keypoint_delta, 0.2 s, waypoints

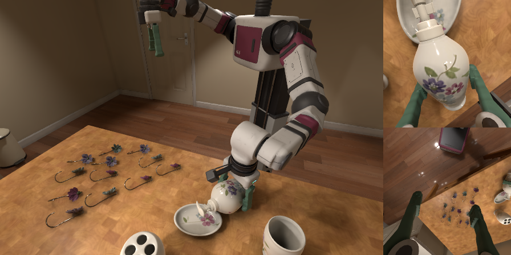R -134 134 713, 0 100 0, 37 0 -93, 100. L 107 461 342, -5 100 8, -58 -10 81, 83. Camera 500, -2 56 83, 100 4 0

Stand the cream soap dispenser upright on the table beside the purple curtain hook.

R500500500 L500499501505501492495500506
